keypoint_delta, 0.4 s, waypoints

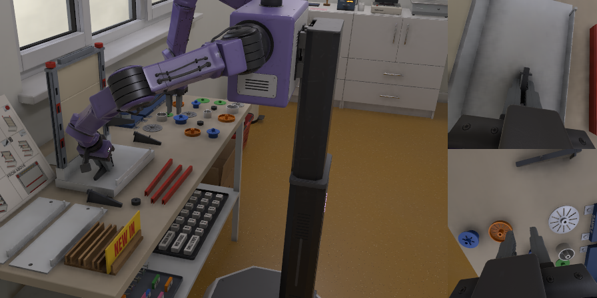R -171 659 1807, 0 100 0, -96 -1 27, 27. L -353 712 1422, 15 83 54, 96 0 -27, 11. Base. Camera 1521, 1 41 91, 100 -3 0

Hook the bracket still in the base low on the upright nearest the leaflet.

R500500500 L500459500489500502510500496 B500500500
